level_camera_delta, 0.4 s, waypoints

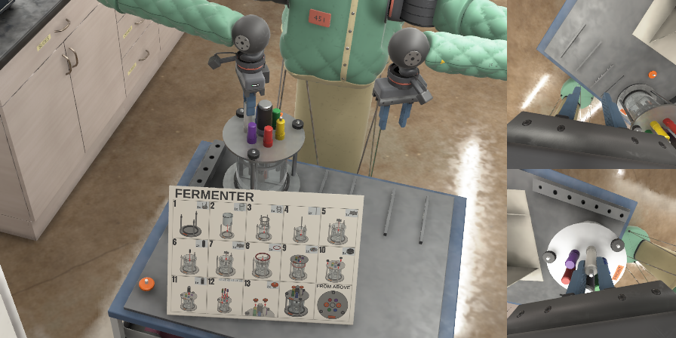R 14 1037 1336, 0 100 0, -23 0 97, 20. L 356 1015 1260, 0 100 0, -98 0 -22, 40. Base. Camera 1304, 2 68 73, 100 -2 0

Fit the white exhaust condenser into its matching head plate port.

R500500501500500500515 L500500500500500500500 B500500500
